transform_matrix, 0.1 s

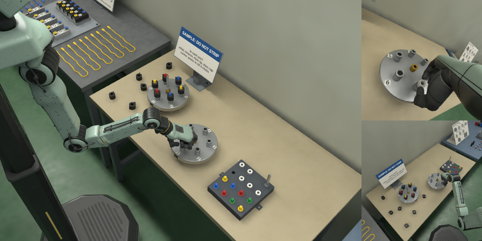R 525 -207 961, 2 -1 -100, 91 -41 2, 15, tips 22 32 129, 23 80 131, 8 52 86, -13 49 76. Base. Camera -11 -1095 2328, 33 56 -75, 86 -51 0
matrix: 0.414 0.910 0.017 0.525 0.910 -0.414 -0.009 -0.207 -0.001 0.019 -1.000 0.961; gripper: 0.015; thumb: 0.022 0.032 0.129; index: 0.023 0.080 0.131; middle: 0.008 0.052 0.086; ring: -0.013 0.049 0.076
base: 0.000 0.000 0.000

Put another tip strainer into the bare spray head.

matrix: 0.414 0.910 0.018 0.531 0.910 -0.414 -0.009 -0.217 -0.001 0.020 -1.000 0.976; gripper: 0.017; thumb: 0.023 0.031 0.129; index: 0.023 0.082 0.131; middle: 0.008 0.052 0.089; ring: -0.013 0.049 0.079
